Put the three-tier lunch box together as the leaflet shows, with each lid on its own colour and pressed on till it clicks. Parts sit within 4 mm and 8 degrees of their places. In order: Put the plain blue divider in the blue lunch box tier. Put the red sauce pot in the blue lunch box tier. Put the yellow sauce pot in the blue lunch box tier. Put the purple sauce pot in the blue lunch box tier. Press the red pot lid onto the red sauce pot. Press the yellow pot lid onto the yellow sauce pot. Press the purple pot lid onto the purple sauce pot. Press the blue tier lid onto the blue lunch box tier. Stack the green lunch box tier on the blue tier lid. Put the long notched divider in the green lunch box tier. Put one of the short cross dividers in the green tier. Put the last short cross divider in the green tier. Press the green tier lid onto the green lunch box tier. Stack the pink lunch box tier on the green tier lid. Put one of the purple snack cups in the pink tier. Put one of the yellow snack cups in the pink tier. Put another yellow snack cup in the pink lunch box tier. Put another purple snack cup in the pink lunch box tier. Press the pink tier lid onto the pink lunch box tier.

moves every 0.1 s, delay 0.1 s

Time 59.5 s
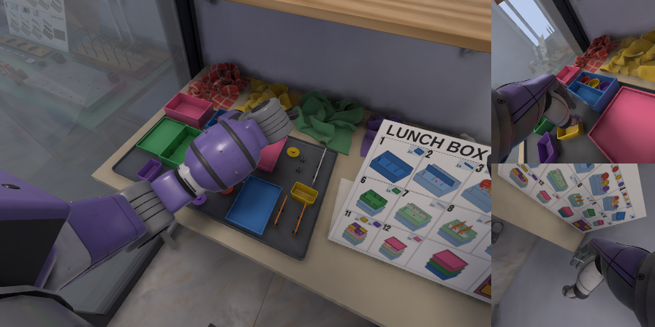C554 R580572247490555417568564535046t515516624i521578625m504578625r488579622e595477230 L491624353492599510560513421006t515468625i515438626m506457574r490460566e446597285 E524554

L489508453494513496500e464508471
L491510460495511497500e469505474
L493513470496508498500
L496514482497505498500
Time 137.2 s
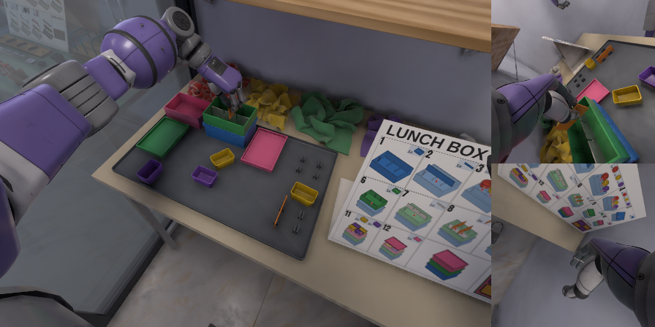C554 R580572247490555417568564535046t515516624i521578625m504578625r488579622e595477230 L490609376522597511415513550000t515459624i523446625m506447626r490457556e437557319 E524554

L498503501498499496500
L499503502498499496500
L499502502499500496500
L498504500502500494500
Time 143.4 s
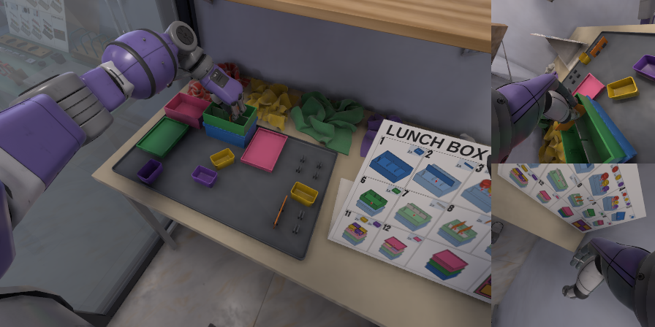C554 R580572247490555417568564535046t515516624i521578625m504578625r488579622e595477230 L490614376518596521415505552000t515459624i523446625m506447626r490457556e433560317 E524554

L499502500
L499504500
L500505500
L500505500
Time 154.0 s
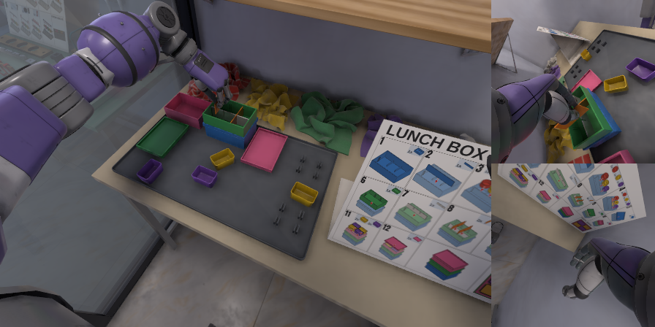C554 R580572247490555417568564535046t515516624i521578625m504578625r488579622e595477230 L480607380512597523411500545000t515459624i523446625m506447625r490458556e427556316 E524554

L498505504487503493500
L499505503490502492500
L499505501495500494500
L497504500497499495500
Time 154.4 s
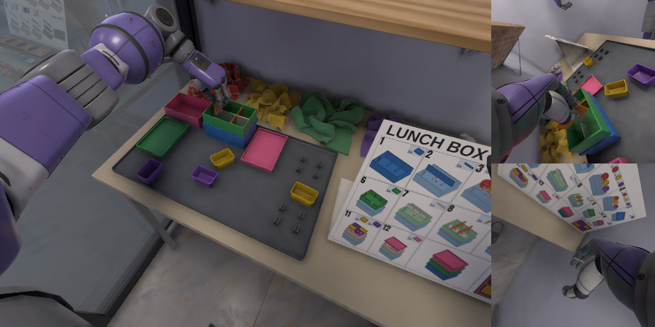C554 R580572247490555417568564535046t515516624i521578625m504578625r488579622e595477230 L480609380521597510413514547000t515459624i523446625m506447625r490458556e439554320 E524554

L498503501498500495500
L499503502499500497500
L501502501499500498500e521489506
L499504499502500497500e494504499
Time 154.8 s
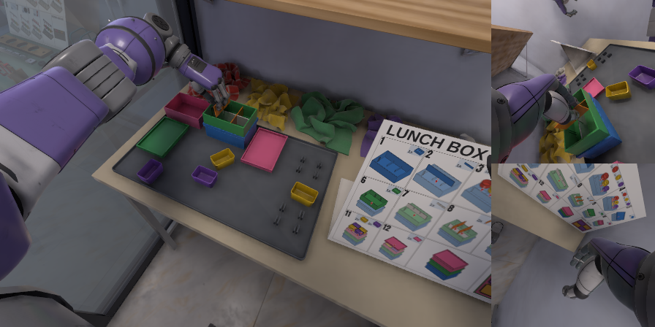C554 R580572247490555417568564535046t515516624i521578625m504578625r488579622e595477230 L480610381527596507414522546000t515459624i523446625m506447625r490458556e447551323 E524554

L498504498505500494500e471518490
L495505497504500495500
hold
hold
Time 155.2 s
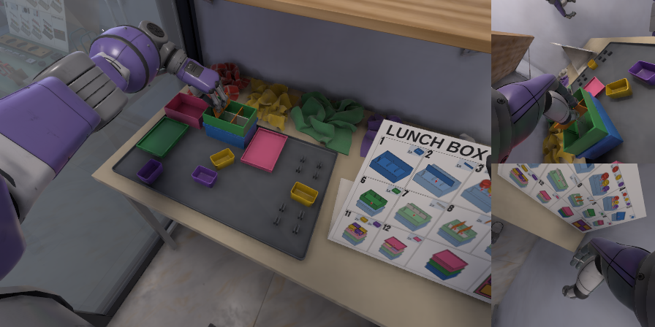C554 R580572247490555417569564535046t515516624i521578625m504578625r488579622e595477230 L479612380534594511415525547000t515459624i523446625m506447625r490458556e439556320 E524554

hold
Lt501486494r500499500
L499503502499500499500
L500504500498500498500e541480512
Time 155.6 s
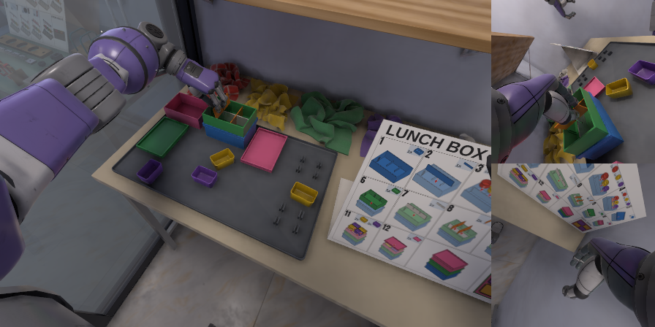C554 R580572247490555417568564535046t515516624i521578625m504578625r488579622e595477230 L479612380534593511415525547000t515459624i523446625m506447625r490457556e442554321 E524554

L502502498e531484508
L501500499e511494503
L500500499499500501500e502499501
Le500500501
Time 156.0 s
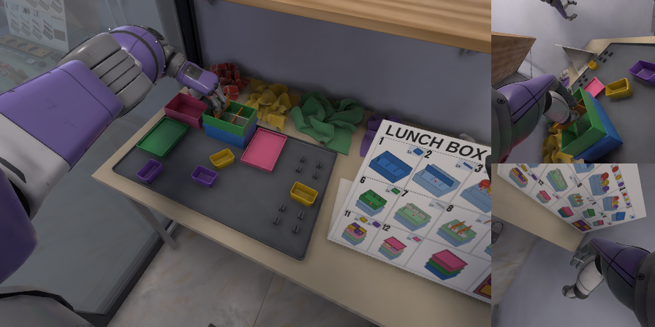C554 R580573247490555417568564535046t515516624i521578625m504578625r488579622e595477230 L479613380535593509416527546000t515459624i523447625m506447625r490457556e450550323 E524554

L500500500
hold
hold
hold
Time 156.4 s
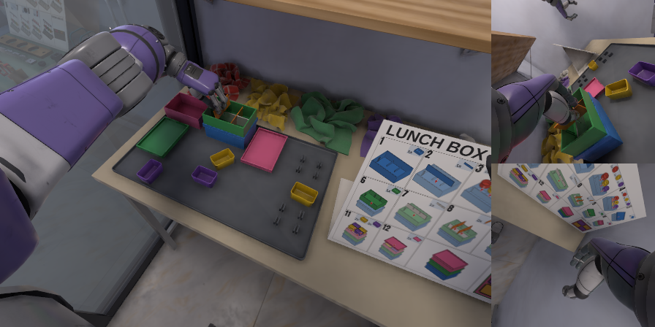C554 R580572247490555417568564535046t515516624i521578625m504578625r488579622e595477230 L479613380535593509416527546000t515459624i523447625m506447625r490457556e450550323 E524554

hold
hold
hold
Le502504499
L500500501
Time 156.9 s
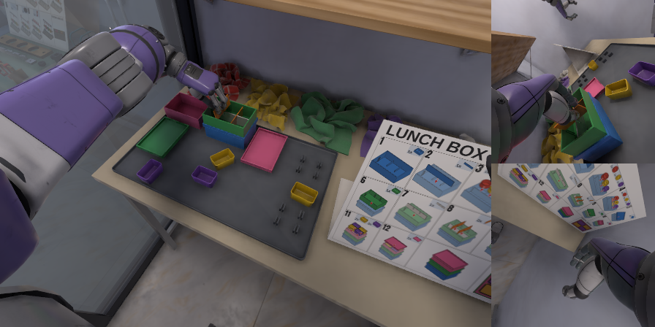C554 R580572247490555417568564535046t515516624i521578625m504578625r488579622e595477230 L479613380535593509416527546000t515459624i523447625m506447625r490457556e450551323 E524554

L499501502501500502500e479505497
L500501500501501503500e464505493
L502499498502500504500e465503494
L502499498502500504500
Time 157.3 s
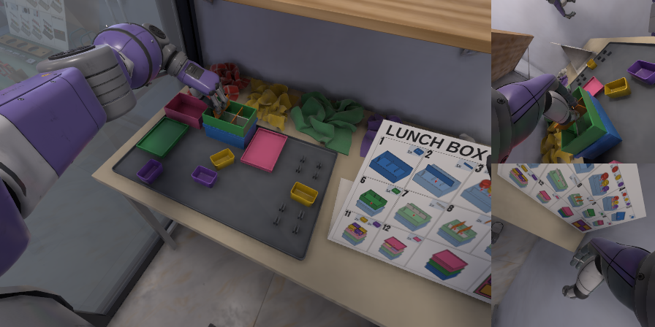C554 R580572247490555417568564535046t515516624i521578625m504578625r488579622e595477230 L479613380531595510415523547000t515459624i523447625m506447625r490457556e438553321 E524554

L502498499502500502500
hold
hold
hold
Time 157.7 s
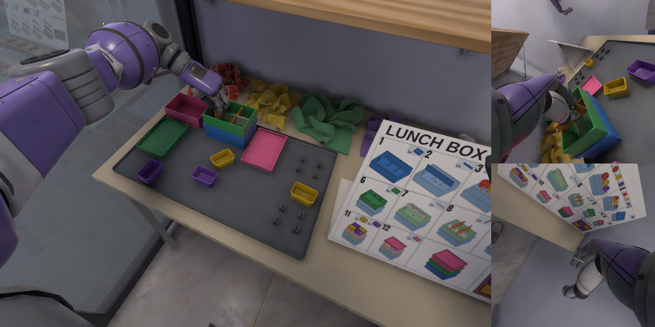C554 R580573247490555417568564535046t515516624i521578625m504578625r488579622e595477230 L480613380528595512414520547000t515459624i523447625m506447625r490457556e436553320 E524554

L499501500500500498500
L499501501500500497500
L499502501
hold
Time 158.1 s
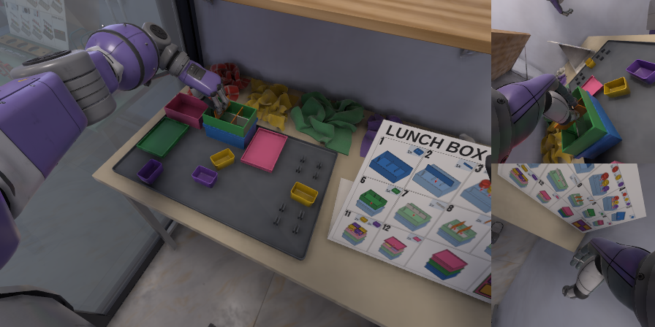C554 R580572247490555417568564535046t515516624i521578625m504578625r488579622e595477230 L479613380531594512415522547000t515459624i523447625m506447625r490457556e437553321 E524554

L499501500
L498501501
L500501501501500503500
L502501499503500507500
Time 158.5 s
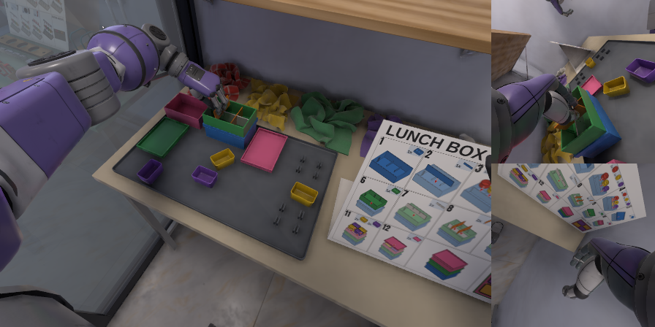C554 R580572247490555417568564535046t515516624i521578625m504578625r488579622e595477230 L479614380531594512415522547000t515459624i523446625m506447625r490457556e437553321 E524554

L502501498504500508500
L503500498504500507500
L503500499
L502501499
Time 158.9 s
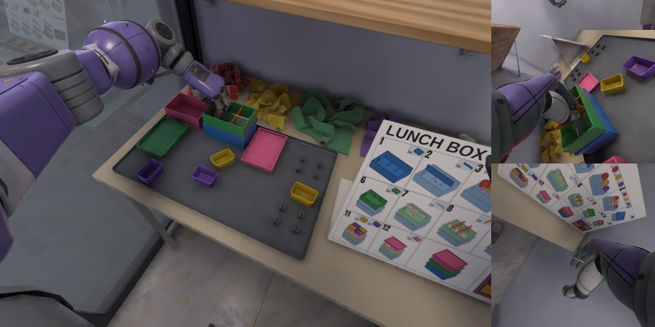C554 R580572247490555417568564535046t515516624i521578625m504578625r488579622e595477230 L480614380520596517413510548000t515459624i523447625m506447625r490457556e431552319 E524554

L501501500500500500500
L500500500
hold
hold
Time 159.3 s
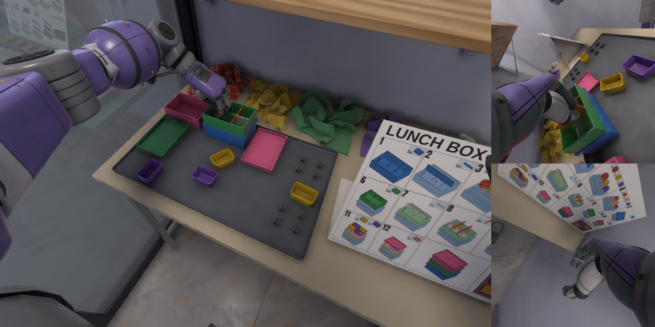C554 R580572247490555417568564535046t515516624i521578625m504578625r488579622e595477230 L480614380520596517413509548000t515459624i523447625m506447625r490457556e431552319 E524554

L500502500
L499504500501500500500
L500505500
L500505500
